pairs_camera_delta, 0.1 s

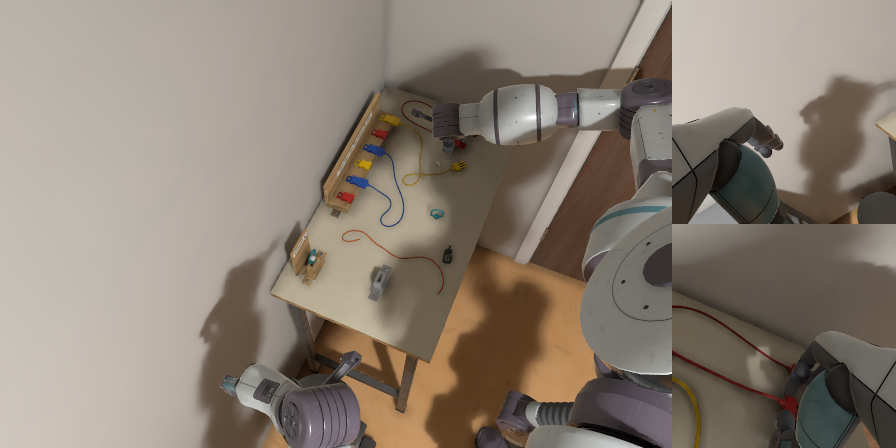R 353 -237 1662, 5 50 87, 65 -67 35, 9, tips 24 38 132, 27 80 134, 9 54 88. L -104 309 983, 5 50 87, 90 36 -26, 119, tips 21 14 152, 30 -130 154, 6 -130 154. Base. Camera 2130, -5 -50 -87

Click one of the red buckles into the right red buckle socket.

R: position x=-7 y=-13 z=-24 rotation rx=-0.2 ry=-2.3 rz=-4.0 grip=-9 thumb thumb_x=+1 thumb_y=+8 thumb_z=-3 index index_x=+1 index_y=-7 index_z=-3 middle middle_x=+0 middle_y=+0 middle_z=-4 | L: position x=+0 y=+0 z=+0 | base forward=+0 left=+0 turn_left=+0.0
